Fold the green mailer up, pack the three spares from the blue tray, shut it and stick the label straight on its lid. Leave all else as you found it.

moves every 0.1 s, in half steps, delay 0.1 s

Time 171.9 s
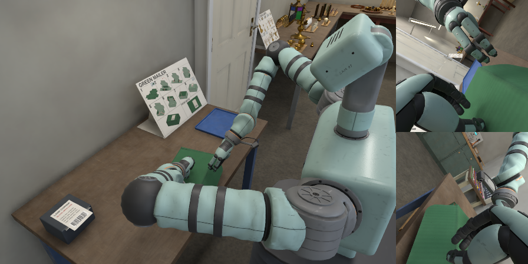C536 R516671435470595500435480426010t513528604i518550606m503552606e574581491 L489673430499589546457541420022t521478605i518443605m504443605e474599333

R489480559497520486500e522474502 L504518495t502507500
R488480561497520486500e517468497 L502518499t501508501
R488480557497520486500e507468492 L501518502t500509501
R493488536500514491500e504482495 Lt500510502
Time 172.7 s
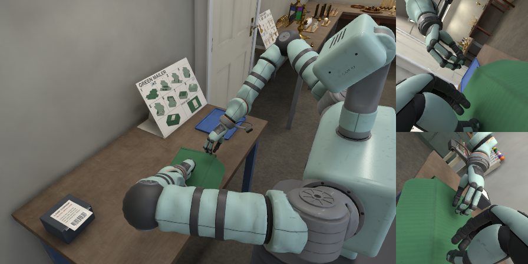C536 R513666451483599502420487441009t513529604i518550606m504550605e581572491 L490674428499589546457541420019t516475603i518443606m504443605e474600333

Lt498515503
Lt498515503
R500500500 Lt497516503
R499500503
R499500503 Lt496517502
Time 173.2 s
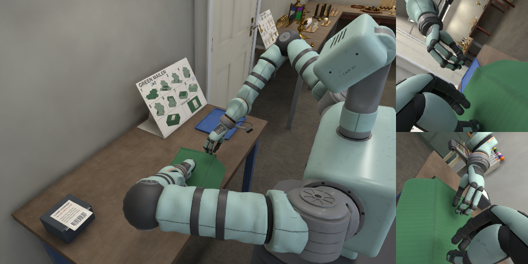C536 R513666451483599502420487441009t513529604i518550606m504550605e581572491 L491674428499589546457541420019t515475604i518443606m504443605e474600333

hold
Lt496518501
Lt495518501
R488506495497490499500
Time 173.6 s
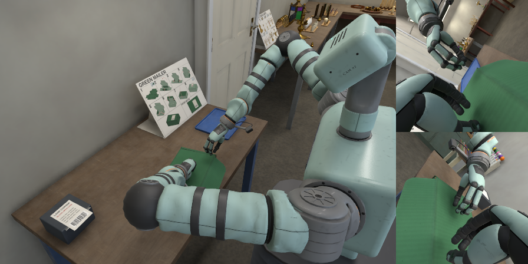C536 R513666451483599502420487441009t513529604i518550606m504550605e581572491 L491674428499589546457541420020t515476604i518443606m504443605e474600333

R470518487494474497500 Lt495518501
R459526484493466495500 Lt495519501
R456528486491464496500 Lt495519501
R465528487492472498500 L497512502t494519501
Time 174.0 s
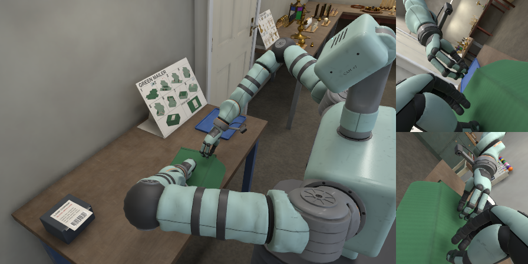C536 R508670448486599496430487430009t513529604i518550606m504550605e577581492 L491674429499589546457541420020t514476604i518443606m504443605e474600333

R483526489495486498500 L499502498
R494518494 L480490502503500510500t494519501
L447474511509498525500t496517501
R503502496 L421476519513494536500t498510500
